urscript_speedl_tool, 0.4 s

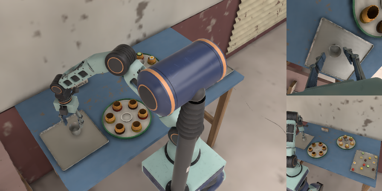R -367 1139 833, 0 100 0, 99 0 -17, 72. Base. Camera 1217, -1 75 67, 100 1 0

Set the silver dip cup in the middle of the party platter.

speedl(in_tool([-0.002, 0.001, 0.053, 0.00, 0.00, 0.00]), a=5)
rq_move(122)
set_base([0.000, 0.000, 0.000])
